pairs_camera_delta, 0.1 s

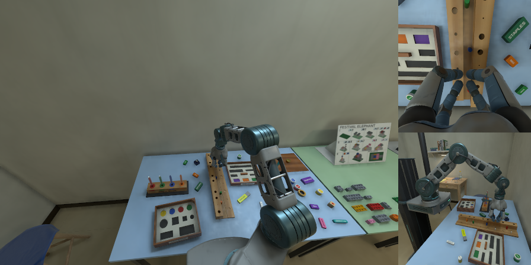R 125 213 897, 0 79 61, -76 -40 51, 18, tips 0 -18 157, 18 0 157, 0 18 157, -18 0 158. Base. Camera 1569, 0 -79 -61

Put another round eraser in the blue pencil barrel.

position x=+20 y=+13 z=+21 rotation rx=+0.3 ry=+0.1 rz=-0.1 grip=+1 thumb thumb_x=+0 thumb_y=-1 thumb_z=+0 index index_x=+0 index_y=+0 index_z=+0 middle middle_x=+0 middle_y=+0 middle_z=+0 ring ring_x=-1 ring_y=+0 ring_z=-1 | base forward=+0 left=+0 turn_left=+0.0
